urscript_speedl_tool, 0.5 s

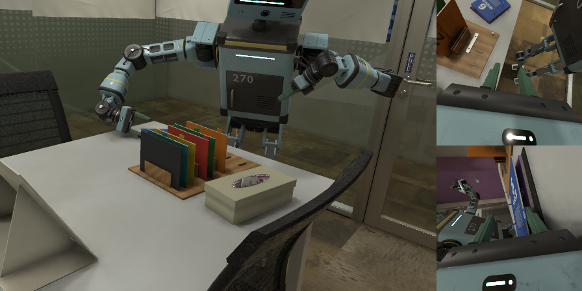R -283 519 1601, 94 20 -28, -24 96 -12, 65. L 281 314 1469, -59 71 38, 54 1 84, 39. Base. Camera 576, 2 34 94, 100 -7 0

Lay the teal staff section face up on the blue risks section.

speedl(in_tool([0.048, -0.062, -0.050, -0.10, -0.03, -0.13]), a=5) # right
rq_move(119) # right
speedl(in_tool([0.000, 0.000, 0.000, 0.00, 0.00, 0.00]), a=5) # left
rq_move(165) # left
set_base([0.000, 0.000, 0.000])
